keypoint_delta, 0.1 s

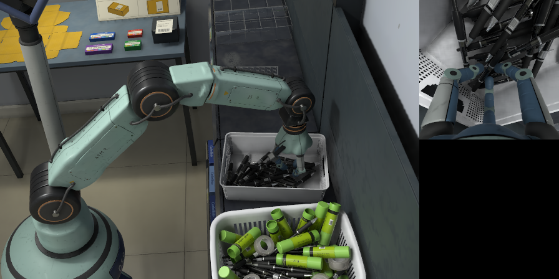R 147 985 887, 0 100 -1, -30 1 95, 21, tips 0 -19 147, 16 9 147, -15 9 146. Base. Camera 1012, -6 69 72, 100 8 0

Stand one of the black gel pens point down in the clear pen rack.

R500501501495501517506500480t500506500i495497500m502498501 B500500500
